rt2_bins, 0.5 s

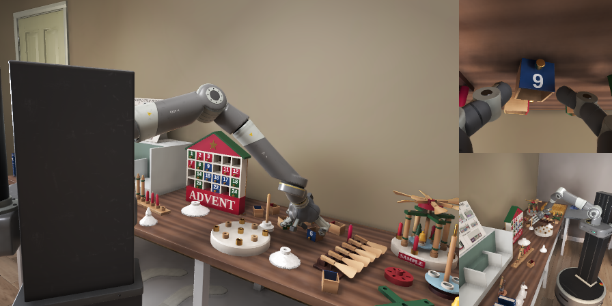R 165 -793 51, 27 -59 -76, 91 42 0, 52, tips 0 -40 176, 30 120 161, 0 35 178, -30 123 158. Base. Camera -724 -55 517, 91 -37 -16, -37 -93 5

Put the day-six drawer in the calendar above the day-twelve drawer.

0 130 123 120 128 128 128 164 128 129 128 128 128 129 128 128 128 128 127 128 128 128 128
